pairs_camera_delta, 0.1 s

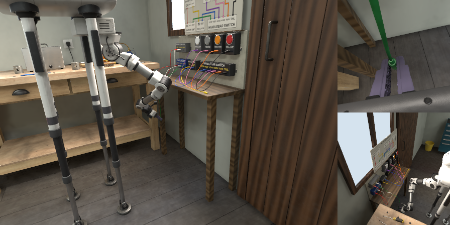R -71 53 1700, 67 52 52, 46 26 -85, 11. Base. Camera 1061, -5 -94 -33

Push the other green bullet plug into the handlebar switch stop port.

position x=-15 y=-20 z=-14 rotation rx=+0.0 ry=+0.1 rz=-0.1 grip=-11 | base forward=+0 left=+0 turn_left=+0.0
